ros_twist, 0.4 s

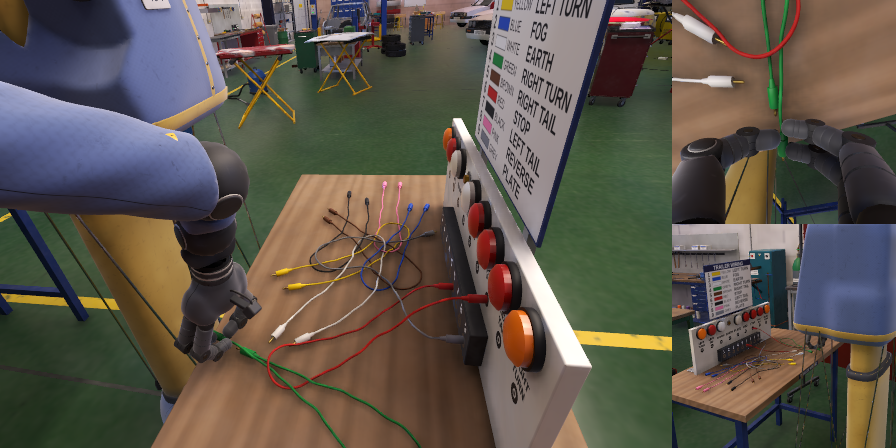R 324 -407 35, -19 9 -98, -41 -91 0, 3, tips 0 -16 159, 15 6 160, -15 13 160. Base. Camera 624 -799 538, -16 83 -53, 99 16 -6

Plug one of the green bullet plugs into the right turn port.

twist: {linear: {x: 0.001, y: 0.001, z: 0.021}, angular: {x: 0.00, y: 0.00, z: 0.00}}
gripper: {position: 0.000}
thumb: {thumb_x: 0.000, thumb_y: 0.000, thumb_z: 0.000}
index: {index_x: 0.000, index_y: 0.000, index_z: 0.000}
middle: {middle_x: 0.000, middle_y: 0.000, middle_z: 0.000}
cmd_vel: {linear: {x: 0.000, y: 0.000}, angular: {z: 0.000}}
